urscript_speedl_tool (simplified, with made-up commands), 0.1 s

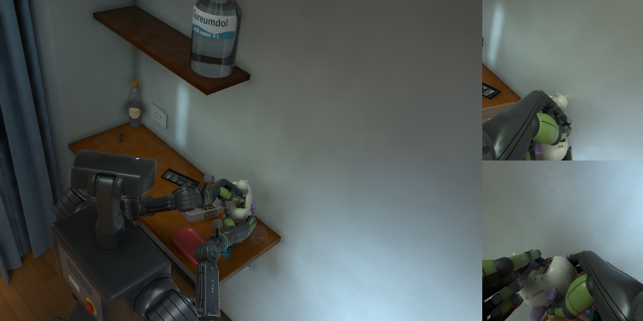R 146 1120 1095, -3 12 99, 100 3 3, 73, tips 15 3 125, 21 92 126, 4 90 125, -12 85 121, -28 104 102. L 146 1035 1089, 92 40 1, 1 1 -100, 2, tips 15 -35 125, 16 -59 126, 7 -44 67, -10 -41 60, -22 -40 54. Base. Camera 1271, 9 62 78, 99 -14 0

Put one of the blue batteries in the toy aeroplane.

right: speedl(in_tool([0.000, 0.000, 0.000, 0.00, 0.00, 0.00]), a=5)
right: rq_move(100)
right: set_thumb([0.000, 0.000, 0.000])
right: set_index([0.000, 0.000, 0.000])
right: set_middle([0.000, 0.000, 0.000])
right: set_ring([0.000, 0.000, 0.000])
right: set_little([0.000, 0.000, 0.000])
left: speedl(in_tool([-0.027, -0.006, 0.006, 0.00, 0.00, 0.00]), a=5)
left: rq_move(255)
left: set_thumb([0.000, 0.000, 0.000])
left: set_index([0.000, 0.000, 0.000])
left: set_middle([0.000, 0.000, 0.000])
left: set_ring([0.000, 0.000, 0.000])
left: set_little([0.000, 0.000, 0.000])
set_base([0.000, 0.000, 0.00])
